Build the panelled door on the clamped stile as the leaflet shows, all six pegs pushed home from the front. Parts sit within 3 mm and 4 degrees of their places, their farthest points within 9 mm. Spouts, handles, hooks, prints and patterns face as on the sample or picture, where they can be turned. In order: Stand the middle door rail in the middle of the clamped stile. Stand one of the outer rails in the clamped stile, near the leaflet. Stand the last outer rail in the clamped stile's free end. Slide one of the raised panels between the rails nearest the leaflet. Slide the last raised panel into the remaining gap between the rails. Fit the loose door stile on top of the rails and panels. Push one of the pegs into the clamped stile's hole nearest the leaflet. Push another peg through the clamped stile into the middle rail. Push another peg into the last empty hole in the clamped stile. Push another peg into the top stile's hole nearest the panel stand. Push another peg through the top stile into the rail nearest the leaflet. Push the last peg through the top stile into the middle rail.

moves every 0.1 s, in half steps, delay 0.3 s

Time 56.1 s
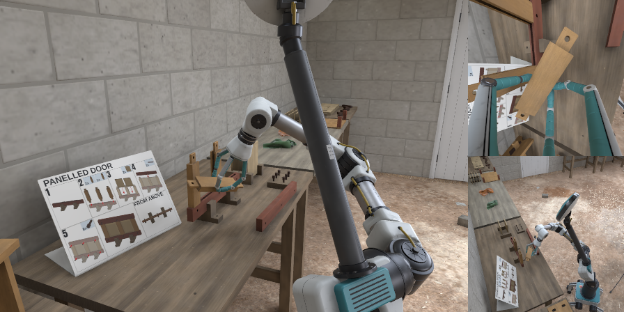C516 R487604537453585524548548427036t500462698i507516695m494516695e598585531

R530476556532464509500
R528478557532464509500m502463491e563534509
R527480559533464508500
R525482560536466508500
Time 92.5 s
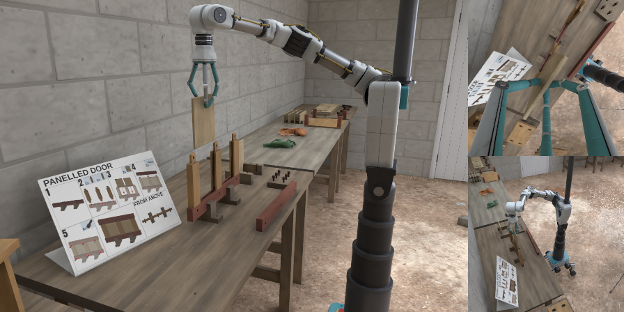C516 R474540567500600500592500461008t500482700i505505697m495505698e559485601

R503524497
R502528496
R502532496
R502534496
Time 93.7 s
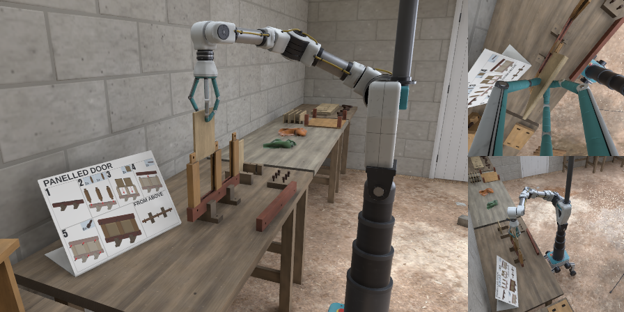C516 R475553567499600498593500463008t500482700i505505697m495505698e558489608

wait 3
R502510496
R502528496
R503552497
R503572497e490528516
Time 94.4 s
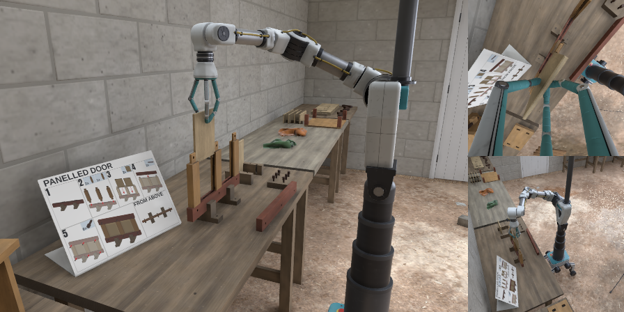C516 R475554567499600498593500462008t500482700i505505697m495505698e558489608

R503588497e489534518
R503594497e487538516
R502598496e486544515
R502598496e485546513
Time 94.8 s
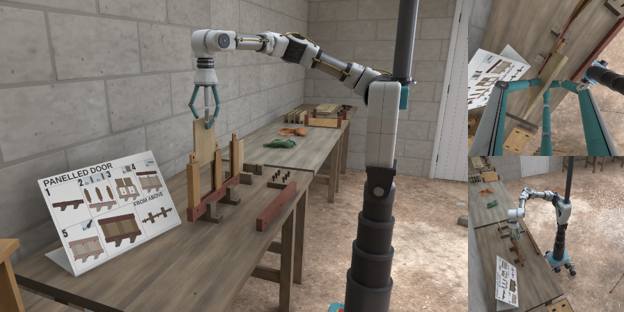C516 R475561566499600498593500462008t500482700i505505697m495505698e557492610

R502594496e487542509
R502584496
R503568497
R503550497
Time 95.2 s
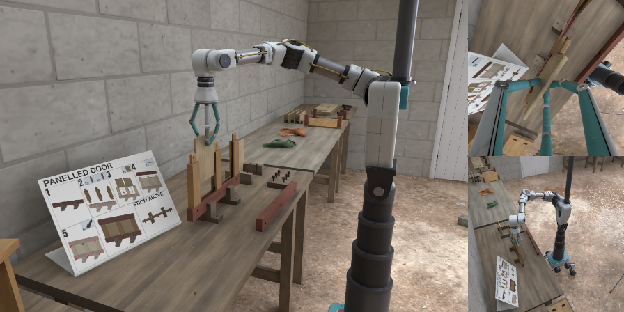C516 R475577567499600498593500462008t500482700i505505697m495505698e556498613

R503538497
R502528496
R500518497
hold
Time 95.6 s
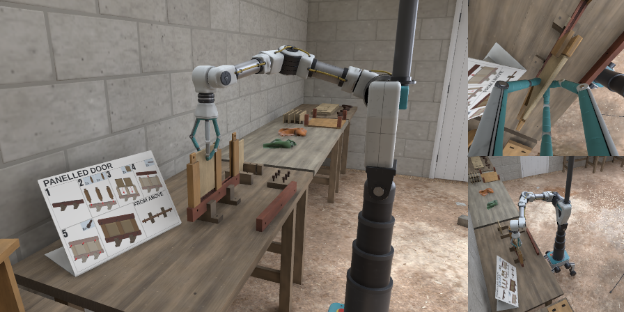C516 R475590566499600498593500463008t500482700i505505697m495505698e554504615

hold
R503498497
hold
hold
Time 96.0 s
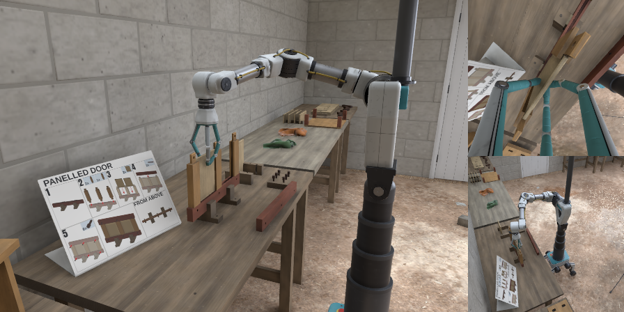C516 R475594566499600498593500463008t500482700i505505697m495505698e553506615

Rt500517495i495491497m505491497
Rt500500501i500500501m501500500
Rt500499500i501500500m499500500
Rt500499500i502500500m498500500
Rt500499499m498500500
Rt500498499i503501500m497501500
Rt500492499i513506500m487506500
Rt500487500i519509501m483508501
Rt500491500i515507501m486507501
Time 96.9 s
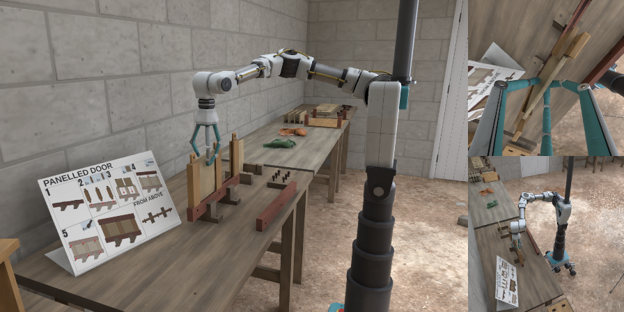C516 R475594566499600498593500463014t500479700i506507698m493506699e553505615

Rt500498500i508503501
Rt500503500m497501500
hold
hold
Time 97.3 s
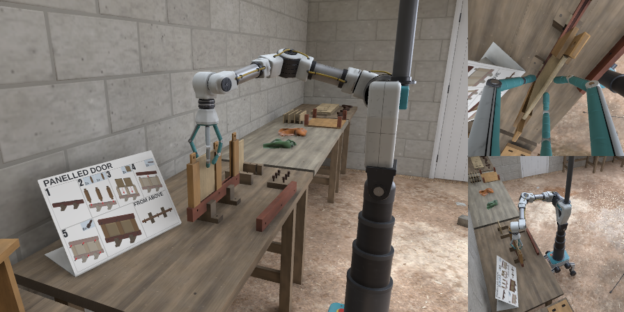C516 R475594566499600498593500462045t500467700i523515699m477514699e553506615

hold
R500484497
R500468497
R500442497e505474490
R503420497e509462489
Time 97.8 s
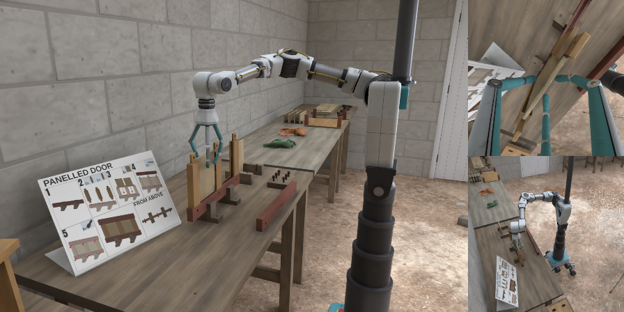C516 R475594566499600498593500462047t500470700i526515699m474515699e553506615

R503396500e514454488
R507382508e516452494
R513390539e524454519
R523410575e533460551
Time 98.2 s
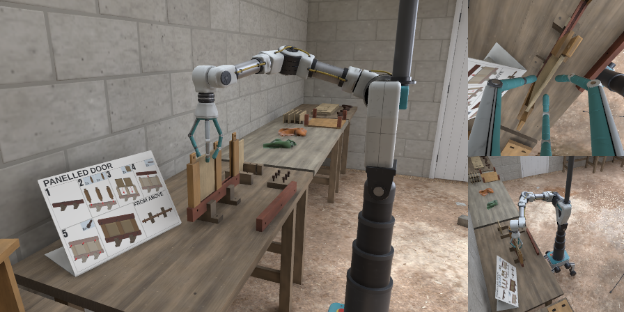C516 R475586567499600498593500462047t500470700i526515699m474515699e554502614

R532444607e542472580
R537472626e547484594
R541492634e549494600
R540500635e552500597
